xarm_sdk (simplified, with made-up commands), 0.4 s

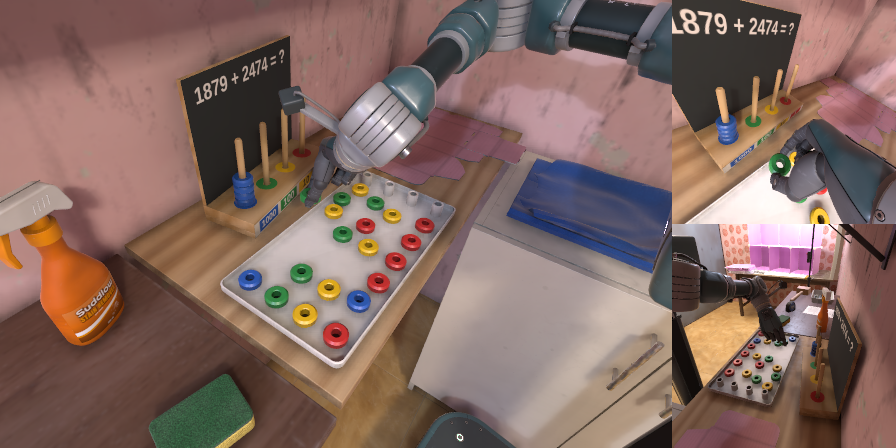R 517 67 96, 29 23 -93, 61 -79 -1, 16, tips 15 25 124, 16 69 125, 7 44 65, -10 41 58, -21 40 53. Camera 170 425 457, 48 -59 -65, -74 -67 6
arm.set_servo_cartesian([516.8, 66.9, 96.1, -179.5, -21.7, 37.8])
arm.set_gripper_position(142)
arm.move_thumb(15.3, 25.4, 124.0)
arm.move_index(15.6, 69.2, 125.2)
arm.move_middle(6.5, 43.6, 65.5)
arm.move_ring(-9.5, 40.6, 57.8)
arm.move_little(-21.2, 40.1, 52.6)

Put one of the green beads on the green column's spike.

arm.set_servo_cartesian([596.6, 36.0, 157.6, -179.5, -21.8, 34.6])
arm.set_gripper_position(8)
arm.move_thumb(16.3, 36.0, 121.4)
arm.move_index(16.6, 58.6, 122.2)
arm.move_middle(6.5, 44.6, 62.8)
arm.move_ring(-10.5, 41.7, 56.5)
arm.move_little(-21.1, 40.6, 51.3)
